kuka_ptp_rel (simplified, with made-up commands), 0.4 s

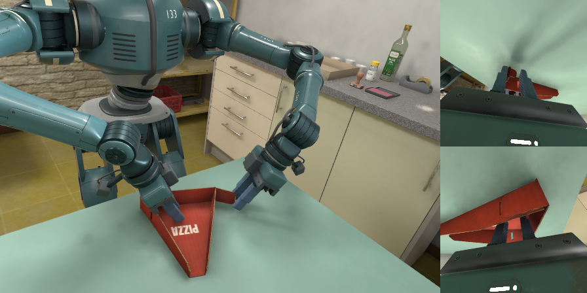R joints 88 41 -109 105 -86 41 -22, 449 -67 17, 9 51 -86, -98 18 0, 26. L joints 83 31 -99 80 -64 66 -74, 485 70 29, -20 -46 -87, 92 -40 0, 26. Torso joints 377. Base. Camera 880 -305 466, -69 53 -49, 54 83 13

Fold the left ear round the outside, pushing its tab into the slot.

R: PTP_REL {A1 0.00, A2 0.05, A3 0.03, A4 0.04, A5 0.04, A6 -0.05, A7 -0.02}
R: GRIP(26.0)
L: PTP_REL {A1 -0.67, A2 -7.93, A3 1.34, A4 -9.23, A5 1.32, A6 5.89, A7 -8.64}
L: GRIP(26.0)
